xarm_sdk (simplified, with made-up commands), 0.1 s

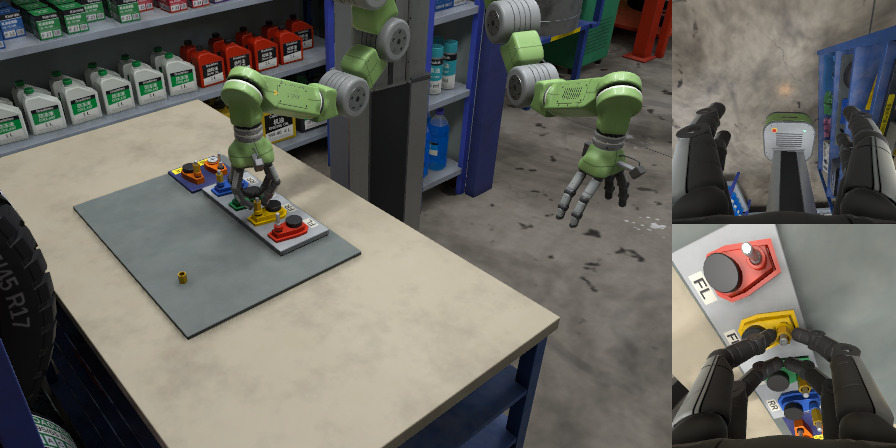R 180 -532 75, 0 0 -100, -19 -98 -1, 16, tips 18 -15 147, 18 16 147, -18 7 143, -18 -9 144. L 601 57 76, 0 0 -100, 0 -100 0, 126, tips 18 74 147, 18 -74 147, -18 -74 147, -18 74 147. Base. Camera 1335 -1005 826, -72 42 -55, 51 86 -1
right.set_servo_cartesian([180.5, -532.2, 74.7, -179.7, -0.2, -10.8])
right.set_gripper_position(106)
right.move_thumb(17.7, -15.4, 146.6)
right.move_index(18.4, 16.3, 146.6)
right.move_middle(-18.4, 7.2, 143.2)
right.move_ring(-18.4, -9.1, 143.6)
left.set_servo_cartesian([600.9, 56.9, 76.2, -179.9, 0.1, 0.0])
left.set_gripper_position(850)
left.move_thumb(18.4, 74.0, 146.6)
left.move_index(18.4, -74.1, 146.5)
left.move_middle(-18.4, -74.1, 146.5)
left.move_ring(-18.4, 74.1, 146.5)
base.move(0.0, 0.0, 0.0)

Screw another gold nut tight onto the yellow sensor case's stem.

right.set_servo_cartesian([181.2, -540.9, 74.9, -180.1, 0.0, 18.1])
right.set_gripper_position(170)
right.move_thumb(18.2, -20.8, 146.1)
right.move_index(18.4, 21.3, 146.1)
right.move_middle(-18.4, 16.7, 144.7)
right.move_ring(-18.4, -17.2, 145.1)
left.set_servo_cartesian([600.9, 57.1, 76.1, -180.0, 0.0, 0.0])
base.move(0.0, 0.1, 0.0)
